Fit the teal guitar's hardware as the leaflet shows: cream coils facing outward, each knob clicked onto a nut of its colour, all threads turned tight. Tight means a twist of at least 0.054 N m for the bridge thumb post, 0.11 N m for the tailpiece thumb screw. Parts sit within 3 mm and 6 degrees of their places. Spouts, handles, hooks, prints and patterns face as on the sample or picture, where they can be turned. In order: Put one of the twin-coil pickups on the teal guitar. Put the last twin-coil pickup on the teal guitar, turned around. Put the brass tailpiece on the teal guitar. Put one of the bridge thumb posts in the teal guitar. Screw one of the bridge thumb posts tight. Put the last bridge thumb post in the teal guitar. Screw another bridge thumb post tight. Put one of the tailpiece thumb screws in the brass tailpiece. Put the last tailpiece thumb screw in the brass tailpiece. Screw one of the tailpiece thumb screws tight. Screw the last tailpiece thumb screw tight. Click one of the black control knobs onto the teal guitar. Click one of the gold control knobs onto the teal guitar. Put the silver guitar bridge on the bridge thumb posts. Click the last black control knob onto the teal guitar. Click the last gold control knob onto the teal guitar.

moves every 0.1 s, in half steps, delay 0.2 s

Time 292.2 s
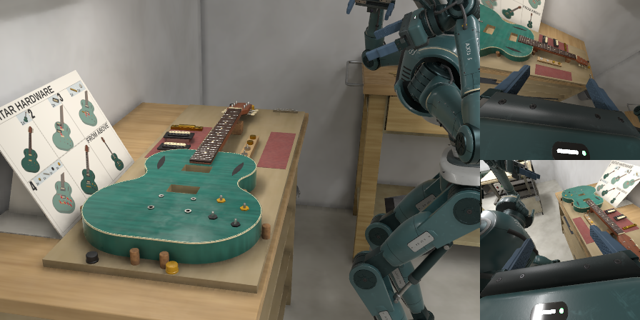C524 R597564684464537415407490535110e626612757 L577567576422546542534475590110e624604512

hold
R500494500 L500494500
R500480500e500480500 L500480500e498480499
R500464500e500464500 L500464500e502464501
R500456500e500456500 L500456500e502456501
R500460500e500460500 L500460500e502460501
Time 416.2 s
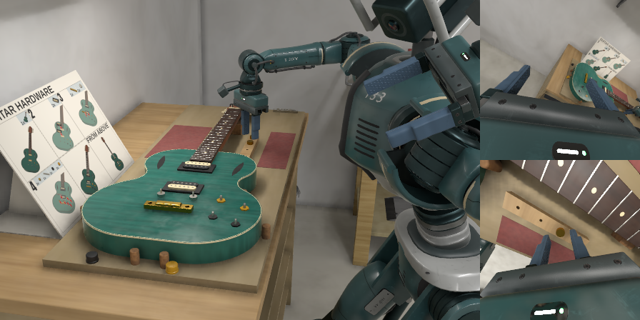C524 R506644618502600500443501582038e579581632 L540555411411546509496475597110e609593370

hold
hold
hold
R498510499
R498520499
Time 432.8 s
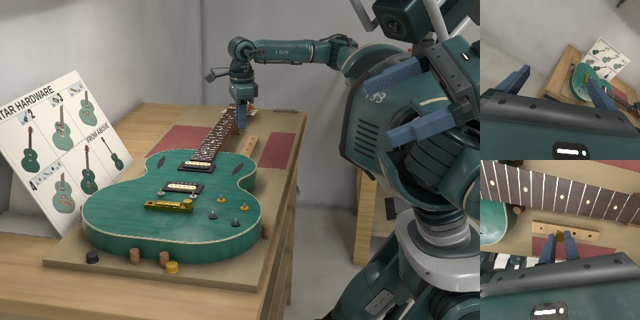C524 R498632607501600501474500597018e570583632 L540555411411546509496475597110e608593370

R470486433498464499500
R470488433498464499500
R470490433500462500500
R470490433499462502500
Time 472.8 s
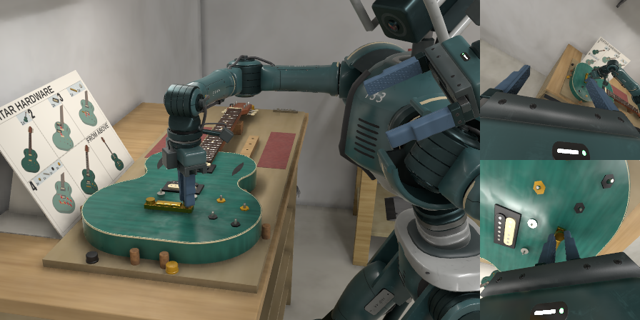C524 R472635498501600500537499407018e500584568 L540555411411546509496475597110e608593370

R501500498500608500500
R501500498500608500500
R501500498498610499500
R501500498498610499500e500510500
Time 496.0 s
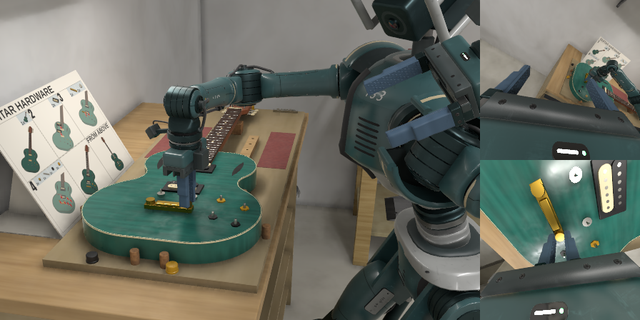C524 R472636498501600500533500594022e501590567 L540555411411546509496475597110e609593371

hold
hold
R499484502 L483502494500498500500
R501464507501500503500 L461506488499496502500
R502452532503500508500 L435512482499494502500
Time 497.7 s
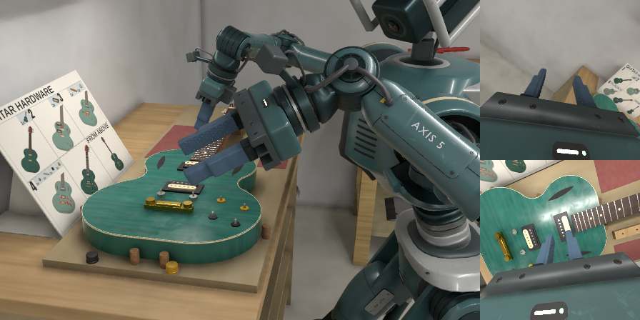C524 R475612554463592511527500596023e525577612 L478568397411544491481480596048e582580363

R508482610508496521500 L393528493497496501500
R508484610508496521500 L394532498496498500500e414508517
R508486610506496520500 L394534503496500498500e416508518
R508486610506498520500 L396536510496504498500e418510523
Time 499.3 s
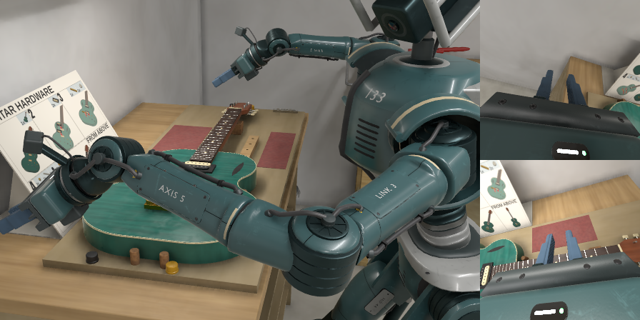C524 R479607632421559516519499598023e598582629 L410604428416553516515493599028e522590385

R500500500 L525548592496534494500
L530548592494534495500
L534548591494534495500e487510518
L539552590494532495500
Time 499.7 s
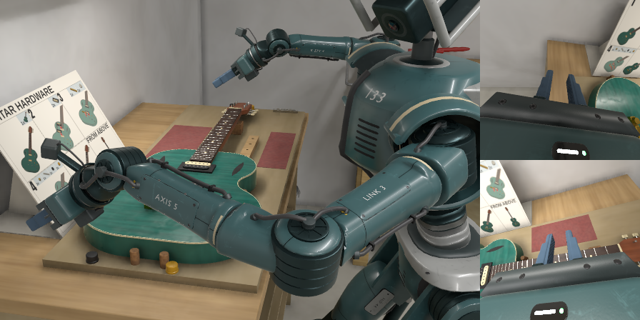C524 R480608632421559516519499598023e598582629 L415616451427558536541496591028e518593390

L538550582494530495500
R500500500502500501500 L533548566495524497500e488500516
L523540544496516498500e490470506
L515528525498510499500e491470505
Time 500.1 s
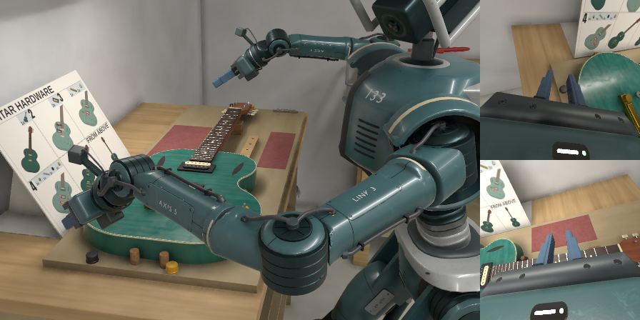C524 R479608632421559516519499598023e598582629 L423627469439562549561498579028e515596394

L506518510e497486501
L502510501
hold
hold
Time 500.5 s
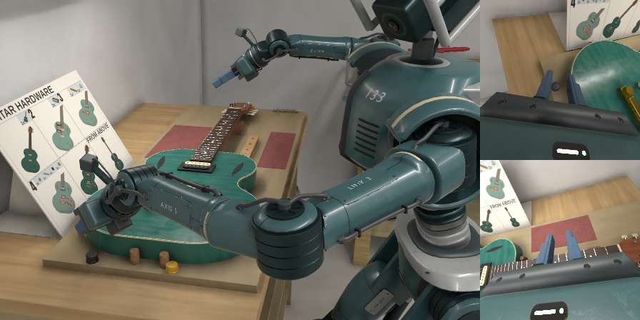C524 R480608632420558516519498598023e598582629 L426633474442563551566499575028e513592395

L497506501499500497500e496490505
L495508502e492478507
L495504502e492482507
L497502501501500498500
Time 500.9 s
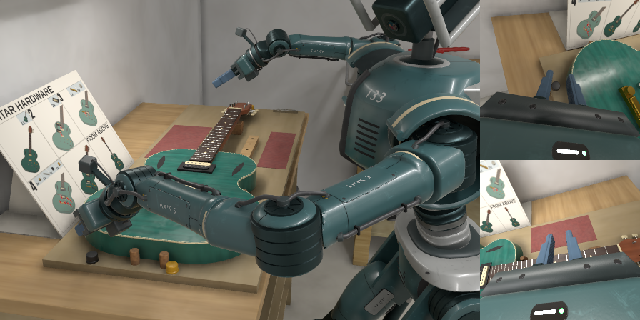C524 R480608632420558516519498598023e598582629 L425634474443564551566499575028e513591396

L500500500
hold
hold
L500510500
L502522501
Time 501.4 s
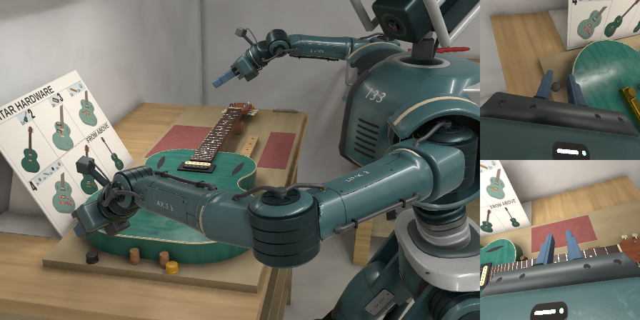C524 R480608632420558516519498598023e598582629 L425634474443564551566498575028e512589397

L502526501501500503500
L500526500
L500526500500498500500
L500526500
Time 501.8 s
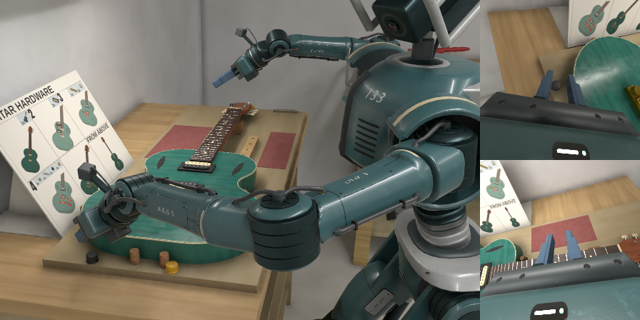C524 R479608632420558516519498598023e598582629 L425638474443564552566498575028e512590397

L500526500
L500528500
L498526499
L498524499
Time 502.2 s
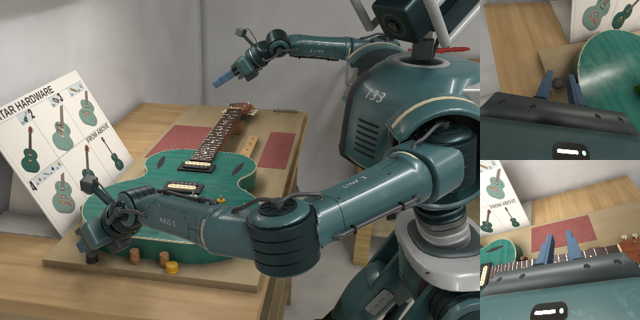C524 R480608632420558516519498598023e598582629 L425644475442564551565498576028e512593397

L500518500
L502512501
hold
L500502500
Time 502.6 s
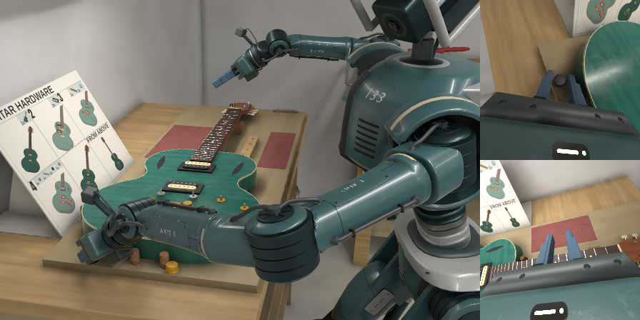C524 R480608632420558516519498598023e598582629 L425649474442564551565498576028e512596398

hold
L500500500500500500472
hold
hold
hold
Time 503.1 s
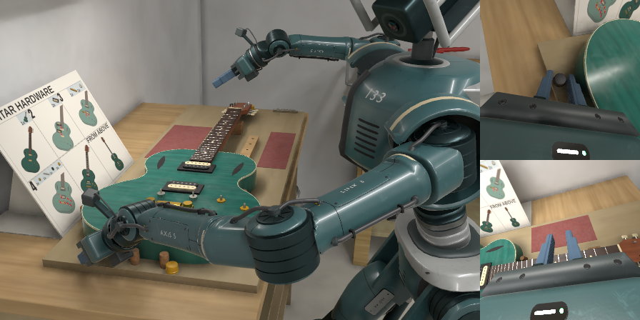C524 R480608632420558516519498598023e598582629 L425650475442564551565498576028e512596398

hold
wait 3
L500482500
L500462500
L500444500
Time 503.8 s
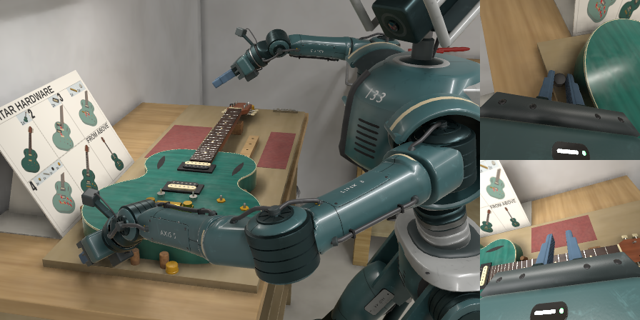C524 R480608632420558516519498598023e598582629 L425650475442564551565498576022e512596398

L506436501500502500500
L527432508500504500500
L553438519500508500500e514466476
L577450528500510500500e522470468
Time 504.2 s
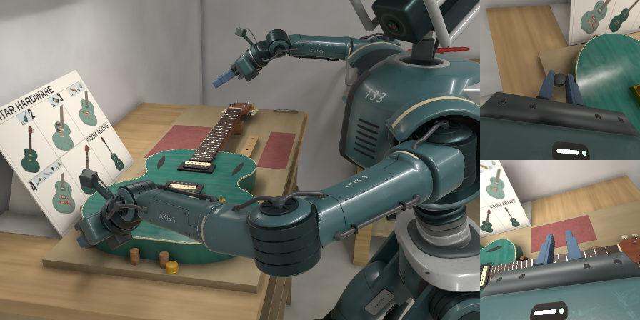C524 R479608632420558516519498598023e598582629 L425639474443564551566499575022e512591396

L595464534501512498500e524476467
L604476538501514498500
L605484539500514500500
L605490539500514500500
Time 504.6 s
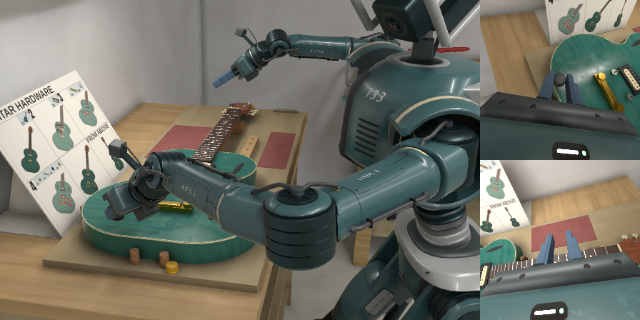C524 R480608632420558516519498598023e598582629 L439628479446564555570499571022e517585390

L606498537501514498500
L604508536501514498500
L598514536500514500500
L579520529500512500500
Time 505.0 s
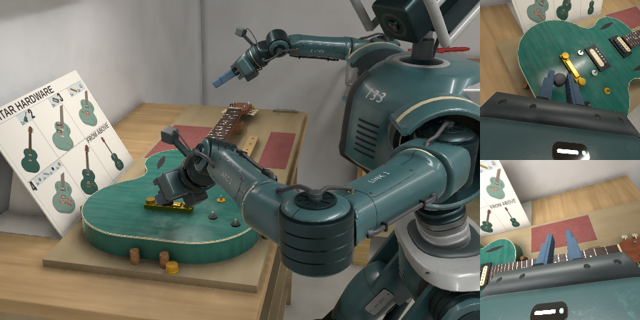C524 R480608632420558516519498598023e598582629 L465625488452564561578498563022e521584386

L557524520500508500500
L530524512
L513518506
L504510502
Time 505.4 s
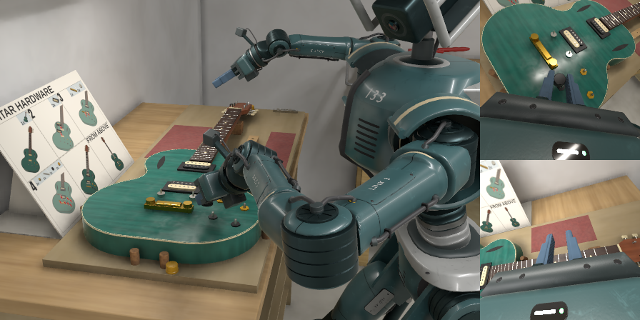C524 R480608632420558516519498598023e598582629 L481628494457564564582498557022e522588385

hold
hold
L500500500
hold
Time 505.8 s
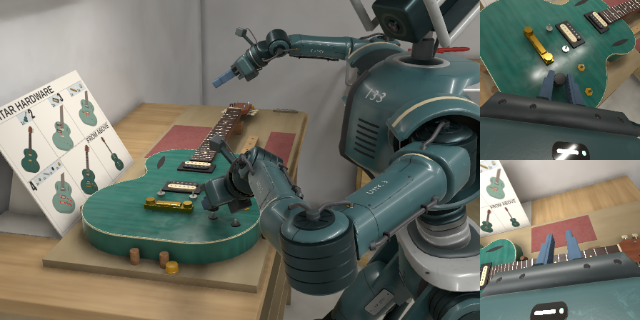C524 R480608632420558516519498598023e598582629 L484631495458564565583498556022e521590385

hold
L500506500
L499512502498502499500
L499516502
L500516500
L501514498
L500512500
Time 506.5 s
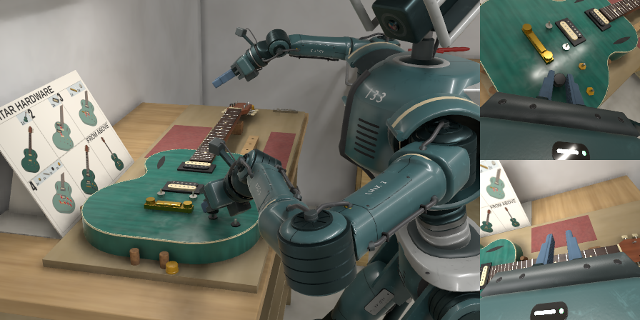C524 R480608632420558516519498598023e598582629 L484633495459564564583498555022e521591386

L500506500
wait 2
L500506500
L500512500499500497500
L498516499
